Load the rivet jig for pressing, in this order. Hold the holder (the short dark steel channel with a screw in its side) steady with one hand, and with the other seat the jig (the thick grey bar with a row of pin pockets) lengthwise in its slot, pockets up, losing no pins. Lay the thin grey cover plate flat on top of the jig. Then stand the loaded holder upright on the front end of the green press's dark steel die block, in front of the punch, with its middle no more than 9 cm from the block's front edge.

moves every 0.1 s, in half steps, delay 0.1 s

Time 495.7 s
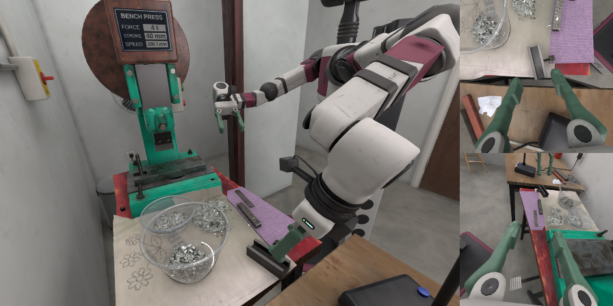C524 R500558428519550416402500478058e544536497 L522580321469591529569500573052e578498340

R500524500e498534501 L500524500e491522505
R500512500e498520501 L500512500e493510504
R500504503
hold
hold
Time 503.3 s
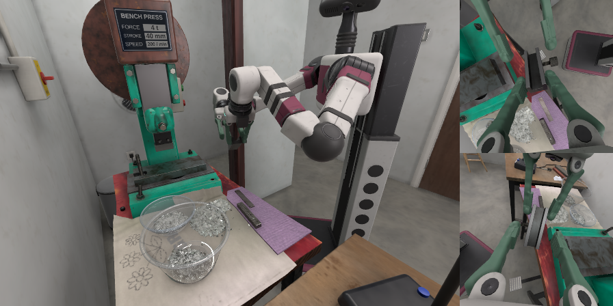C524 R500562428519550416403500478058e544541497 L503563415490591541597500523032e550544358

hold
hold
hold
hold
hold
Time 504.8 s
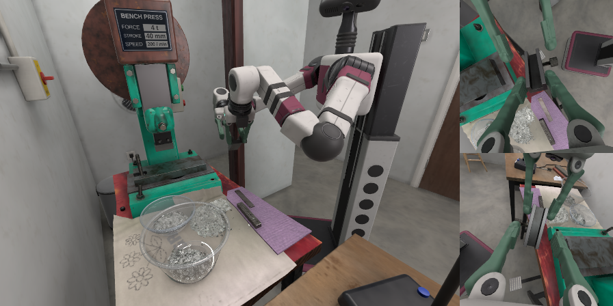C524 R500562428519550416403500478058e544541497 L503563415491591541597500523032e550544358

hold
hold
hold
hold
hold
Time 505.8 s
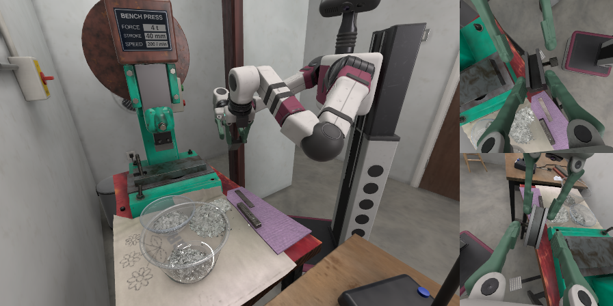C524 R500562428519550416403500478058e544541497 L503563415491591541597500523032e550544358

hold
hold
hold
hold
hold
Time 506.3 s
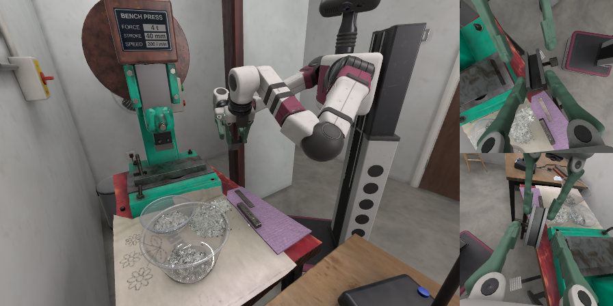C524 R500562428519550416403500478058e544541497 L503563415491591541597500523032e550544358

hold
hold
hold
hold
hold
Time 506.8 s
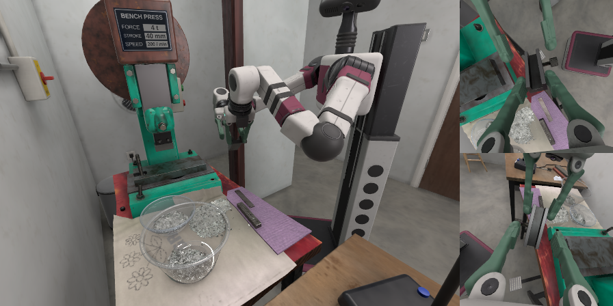C524 R500562428519550416403500478058e544541497 L503563415491591541597500523032e550544358

hold
hold
hold
hold
hold
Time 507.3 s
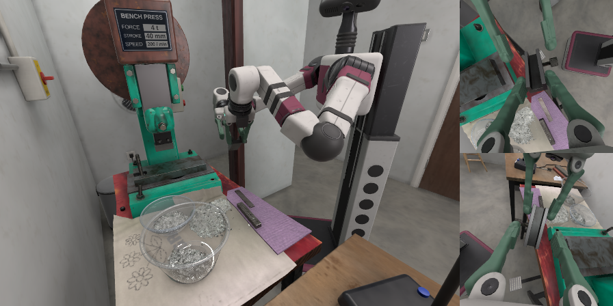C524 R500562428519550416403500478058e544541497 L503563415491591541597500523032e550544358

hold
hold
hold
hold
hold
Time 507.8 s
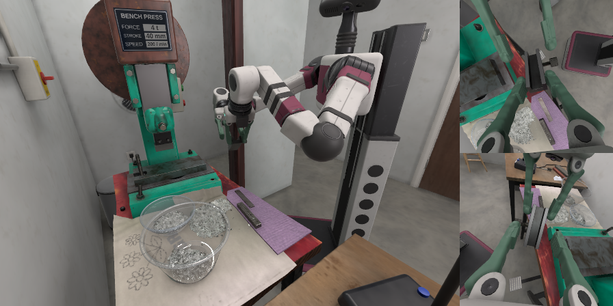C524 R500562428519550416403500478058e544541497 L503563415491591541597500523032e550544358

hold
hold
hold
hold
hold
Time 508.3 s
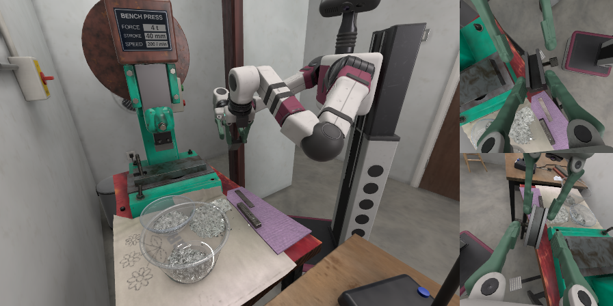C524 R500562428519550416403500478058e544541497 L503563415491591541597500523032e550544358

hold
hold
hold
hold
hold
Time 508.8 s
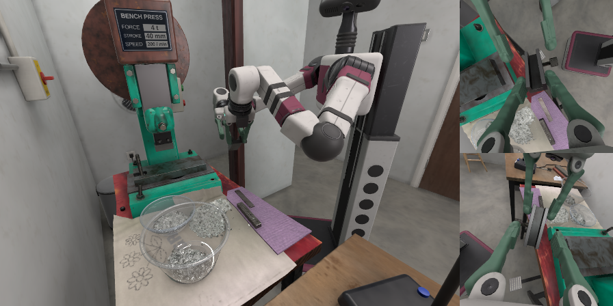C524 R500562428519550416403500478058e544541497 L503563415491591541597500523032e550544358

hold
hold
hold
hold
hold
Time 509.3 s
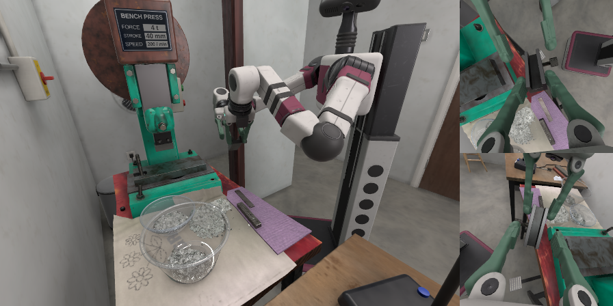C524 R500562428519550416403500478058e544541497 L503563415491591541597500523032e550544358

hold
hold
hold
hold
hold
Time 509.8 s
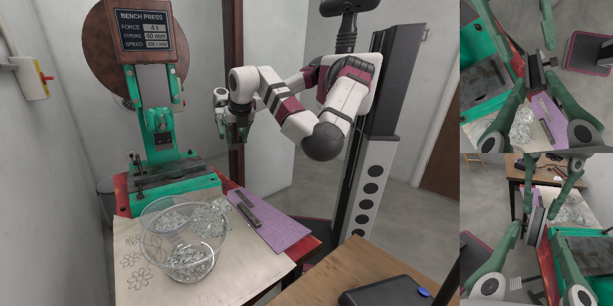C524 R500562428519550416403500478058e544541497 L503563415491591541597500523032e550544358

hold
hold
hold
hold
hold
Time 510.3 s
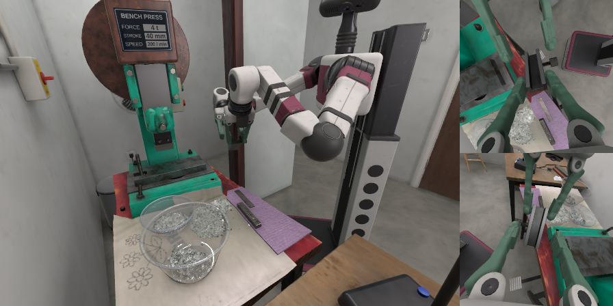C524 R500562428519550416403500478058e544541497 L503563415491591541597500523032e550544358

hold
hold
hold
hold
hold
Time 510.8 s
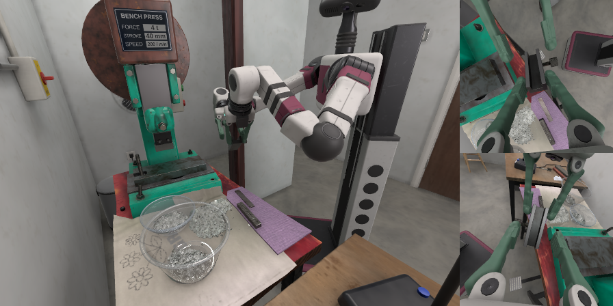C524 R500562428519550416403500478058e544541497 L503563415491591541597500523032e550544358

hold
hold
hold
hold
hold
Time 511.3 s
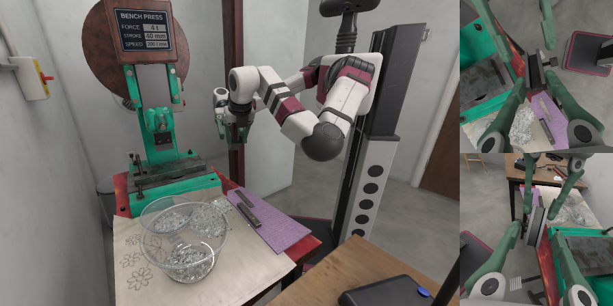C524 R500562428519550416403500478058e544541497 L503563415491591541597500523032e550544358

hold
hold
hold
hold
hold
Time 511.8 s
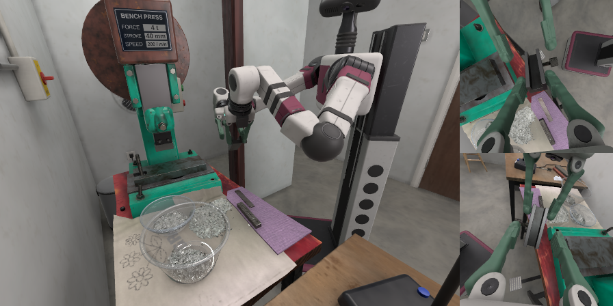C524 R500562428519550416403500478058e544541497 L503563415491591541597500523032e550544358

hold
hold
hold
hold
hold
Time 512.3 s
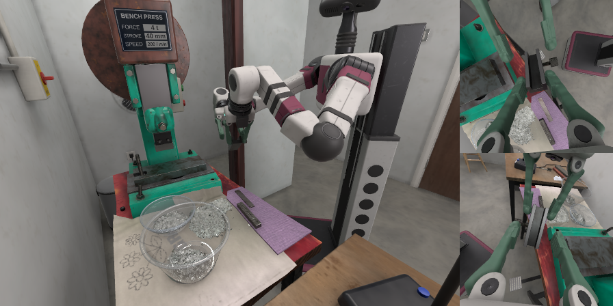C524 R500562428519550416403500478058e544541497 L503563415491591541597500523032e550544358

hold
hold
hold
hold
hold
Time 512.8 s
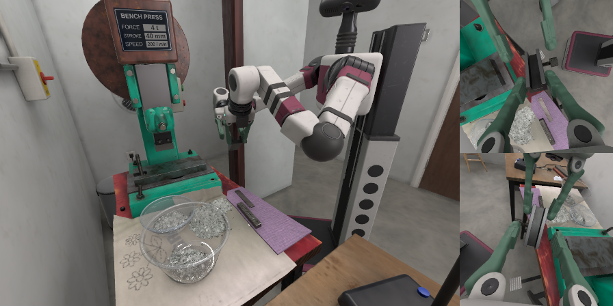C524 R500562428519550416403500478058e544541497 L503563415491591541597500523032e550544358

hold
hold
hold
hold
hold
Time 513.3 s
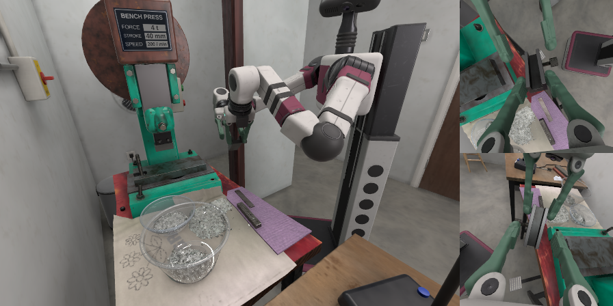C524 R500562428519550416403500478058e544541497 L503563415491591541597500523032e550544358

hold
hold
hold
hold
hold
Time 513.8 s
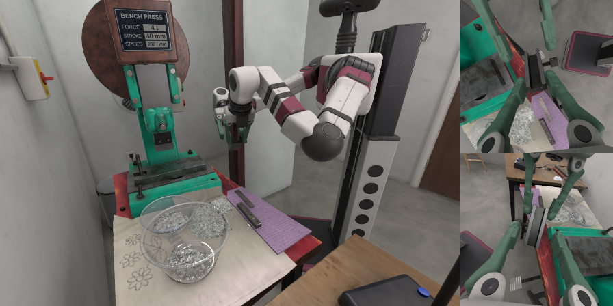C524 R500562428519550416403500478058e544541497 L503563415491591541597500523032e550544358

hold
hold
hold
hold
hold
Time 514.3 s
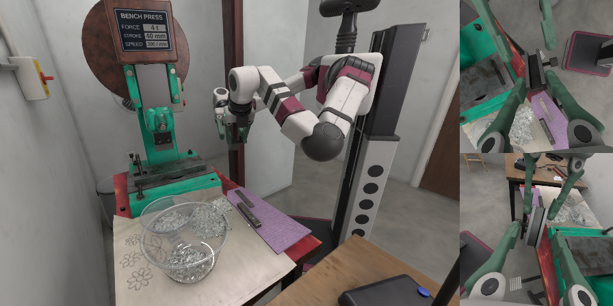C524 R500562428519550416403500478058e544541497 L503563415491591541597500523032e550544358

hold
hold
hold
hold
hold
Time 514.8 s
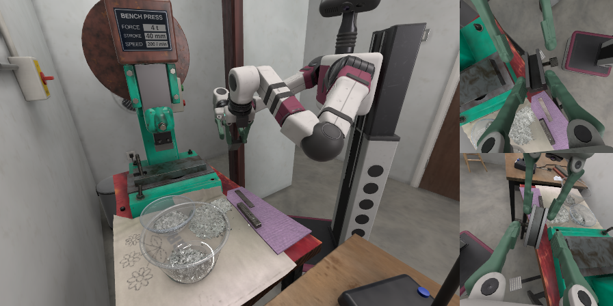C524 R500562428519550416403500478058e544541497 L503563415491591541597500523032e550544358

hold
hold
hold
hold
hold
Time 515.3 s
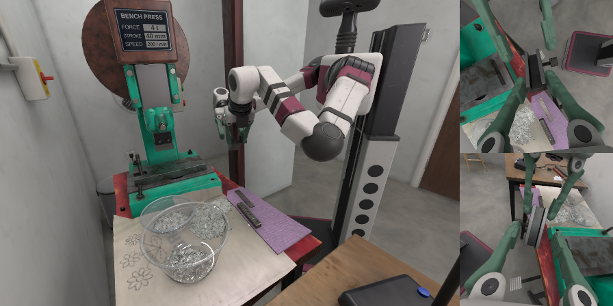C524 R500562428519550416403500478058e544541497 L503563415491591541597500523032e550544358

hold
hold
hold
hold
hold
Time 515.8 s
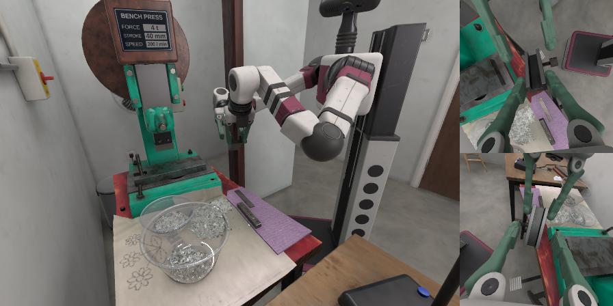C524 R500562428519550416403500478058e544541497 L503563415491591541597500523032e550544358

hold
hold
hold
hold
hold
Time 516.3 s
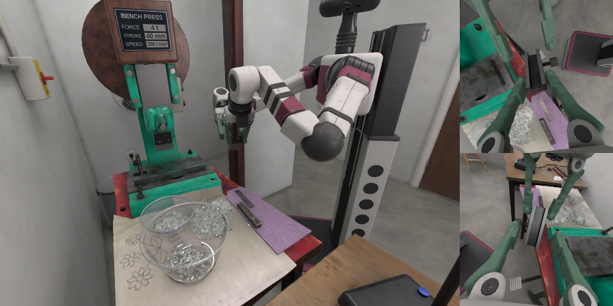C524 R500562428519550416403500478058e544541497 L503563415491591541597500523032e550544358

hold
hold
hold
hold
hold
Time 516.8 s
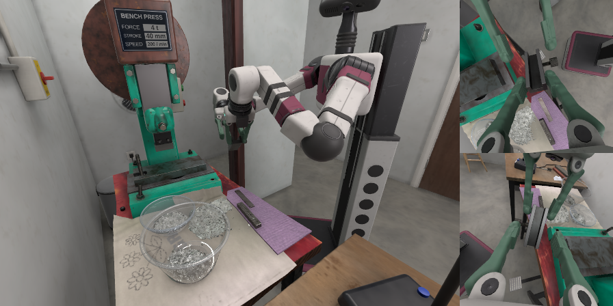C524 R500562428519550416403500478058e544541497 L503563415491591541597500523032e550544358

hold
hold
hold
hold
hold
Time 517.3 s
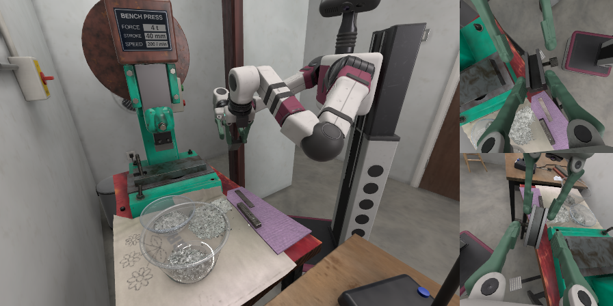C524 R500562428519550416403500478058e544541497 L503563415491591541597500523032e550544358

hold
hold
hold
hold
hold
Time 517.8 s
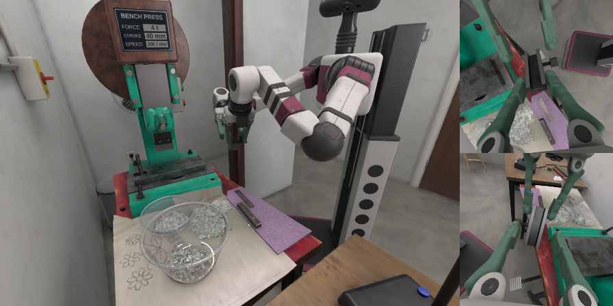C524 R500562428519550416403500478058e544541497 L503563415491591541597500523032e550544358

hold
hold
hold
hold
hold
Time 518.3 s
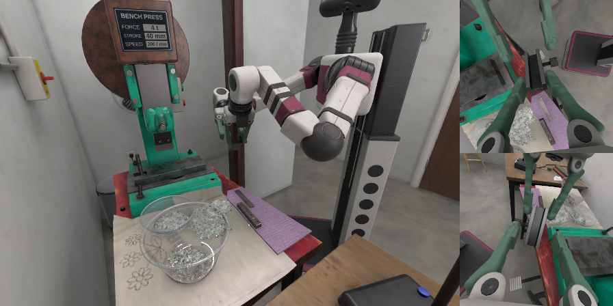C524 R500562428519550416403500478058e544541497 L503563415491591541597500523032e550544358

hold
hold
hold
hold
hold
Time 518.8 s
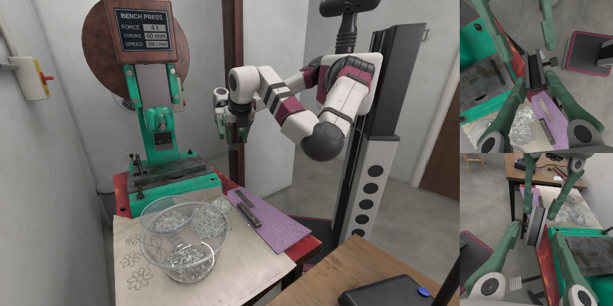C524 R500562428519550416403500478058e544541497 L503563415491591541597500523032e550544358

hold
hold
hold
hold
hold
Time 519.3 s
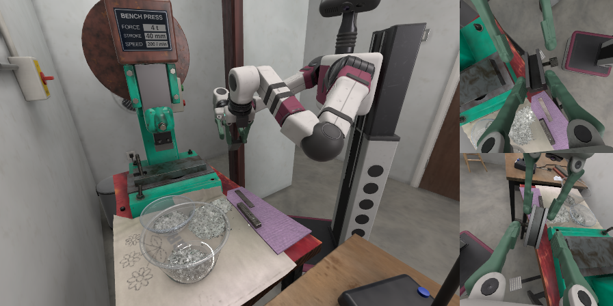C524 R500562428519550416403500478058e544541497 L503563415491591541597500523032e550544358

hold
hold
hold
R503496503497500500528 L503492503
R505494509493500498500 L505484509
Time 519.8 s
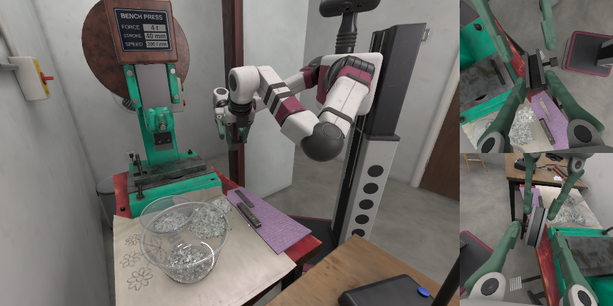C524 R500562428519550415403500478058e544541498 L503563415491591541597500523032e549544358

R507490515486498496500 L506478513501498502500
R508486519482496494500 L506474516501496502500
R509482521479496494500 L506472516500496500500
R511482522478498495500 L506472516
R511482522476498493500 L507474518502496499500
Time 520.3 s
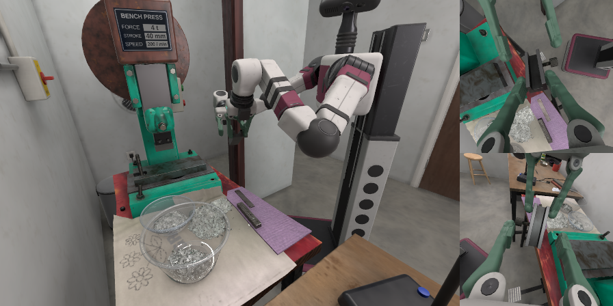C524 R502558432523535409403501476084e546546501 L504557419489591541597500525032e546541360

R512480521476496493500 L507472518
R513480515476496493500 L507470518501498502500
R512480508476496493500 L506472516500496500500
R513480503476496493500 L507472518
R513482500476496493500 L505472519501498502500
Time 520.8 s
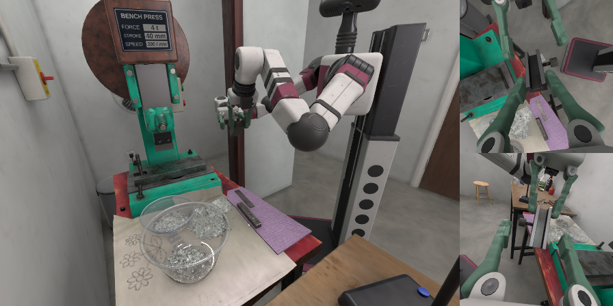C524 R505553437528513405404501472086e547549503 L506549424488591540596500528032e540539363

R512484498479498494500 L506474516501496502500
R511482494481498495500 L506476513
R511482491481498495500 L505480512502498499500
R509486492483498496500 L502484509
R507490496486498496500
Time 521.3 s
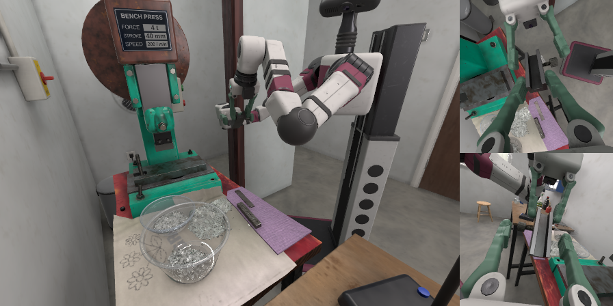C524 R507548435530493405405501470086e549551500 L507544428487591540595500531032e536537366

R506492498492498496500 L501496502
hold
hold
hold
hold
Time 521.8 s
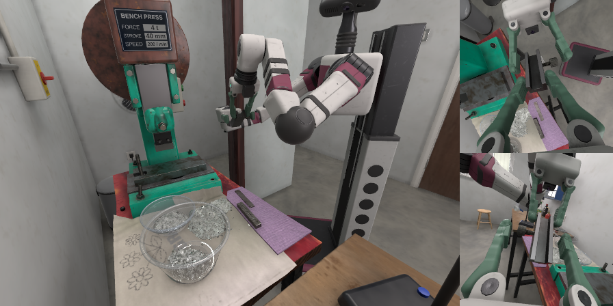C524 R508547435531487406405501469086e549551499 L507543428487591540595500531032e536536366

R502500499498500501500
hold
hold
R501498502
hold
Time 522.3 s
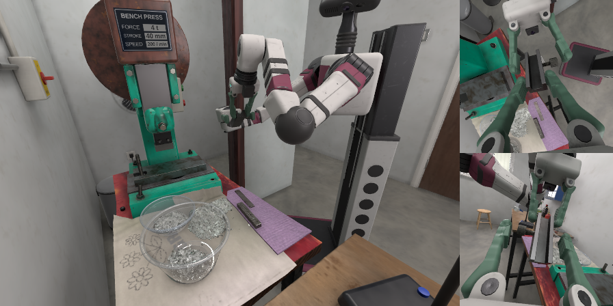C524 R508547434531487406405500469086e549551499 L507543428487591540595500531032e536536366

hold
hold
hold
hold
hold
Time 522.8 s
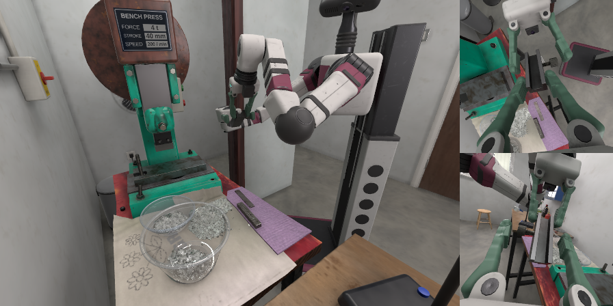C524 R508547435531487406405500469086e549551499 L507543428487591540595500531032e536536366

hold
hold
hold
hold
hold
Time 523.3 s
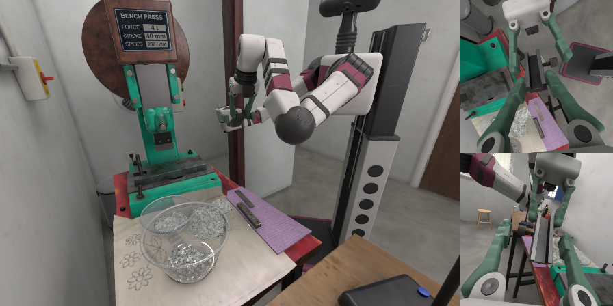C524 R508547435531487406405500469086e549551499 L507543428487591540595500531032e536536366

hold
hold
hold
hold
hold
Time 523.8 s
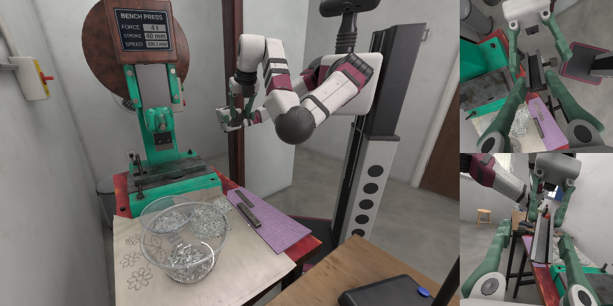C524 R508547435531487406405500469086e549551499 L507543428487591540595500531032e536536366

R502498499500500500489
R503498497500500500461
hold
hold
hold
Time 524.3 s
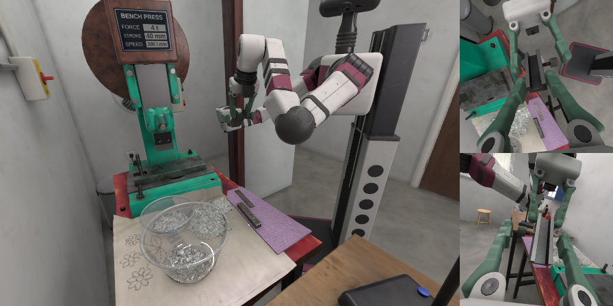C524 R508547434531487406405501469073e549551499 L507543428487591540595500531032e536536366

hold
hold
hold
hold
hold
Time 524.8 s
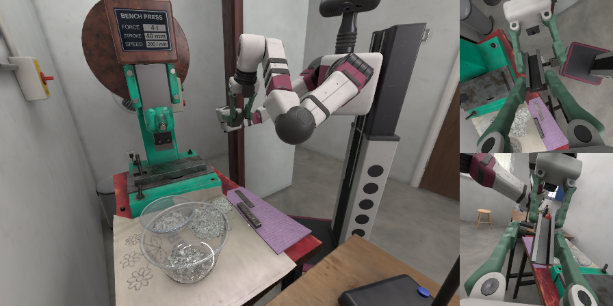C524 R508547434531487406405500469060e549551499 L507543428487591540595500531032e536536366

hold
hold
hold
hold
hold
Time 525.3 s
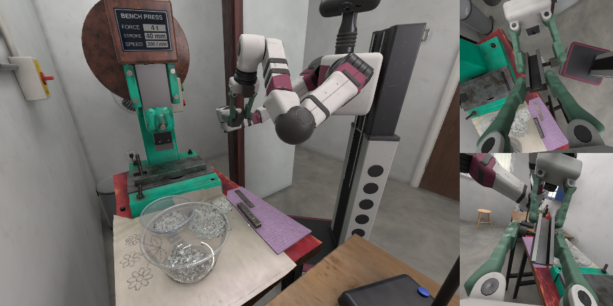C524 R508547434531487406405500469060e549551499 L507543428487591540595500531032e536536366

hold
hold
hold
hold
hold
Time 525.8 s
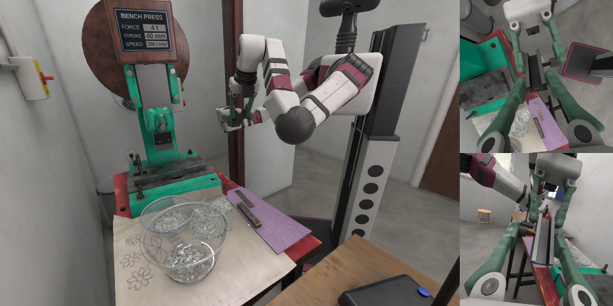C524 R508547434531487406405500469060e549551499 L507543428487591540595500531032e536536366

hold
hold
hold
hold
hold
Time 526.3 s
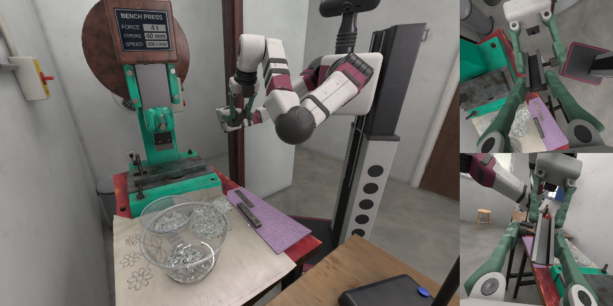C524 R508547434531487406405500469060e549551499 L507543428487591540595500531032e536536366

hold
hold
hold
hold
L503498500500500500513
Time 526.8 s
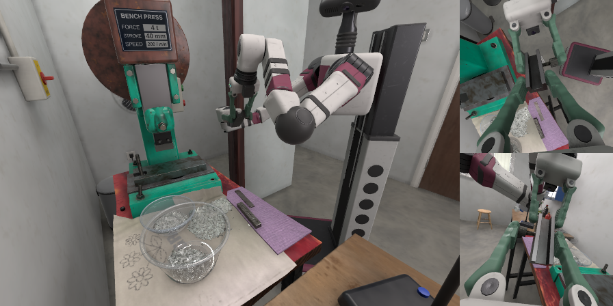C524 R508547434531487406405500469060e549551499 L507543428487591540595500531032e536536366

hold
hold
hold
hold
hold
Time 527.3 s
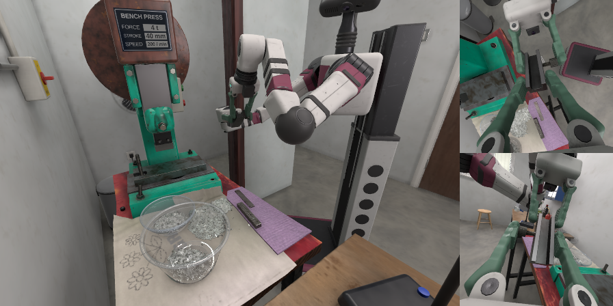C524 R508547434531487406405501469060e549551499 L507543428487591540595500531039e536536366

L501500502
hold
L502500499
L506500482
L511502463
